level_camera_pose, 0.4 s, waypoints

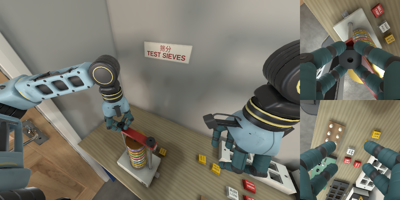R 197 266 119, 0 100 0, 15 0 99, 37, tips 19 -26 131, 19 26 131, -19 26 131, -19 -26 131. L -115 319 255, 0 100 0, 89 0 45, 9, tips 19 12 130, 19 -13 130, -19 -11 130, -19 13 131. Base. Camera 601, 0 61 79, 100 0 0
R549567280500600500515500599037t500500500i500500500m500500500r500500500 L471580314500600500589500545009t500500500i500500500m500500500r500500500 B500500500

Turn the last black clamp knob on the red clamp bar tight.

Ri500501500r500499500 L471579314500600500536500593022t500507500i500492500m500492500r500508500
